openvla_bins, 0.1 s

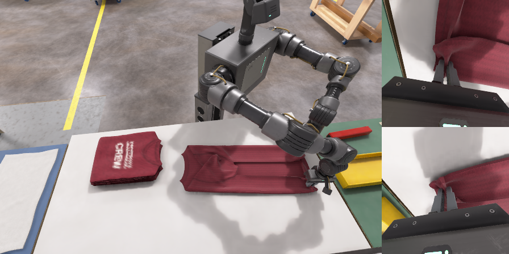R 584 281 952, 4 61 79, -100 2 3, 8. L 585 125 1073, 3 62 79, -100 1 3, 9. Base. Camera 956, -3 -61 -79

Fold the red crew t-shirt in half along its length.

128 127 127 128 128 128 10 128 127 127 128 127 128 12 128 128 128
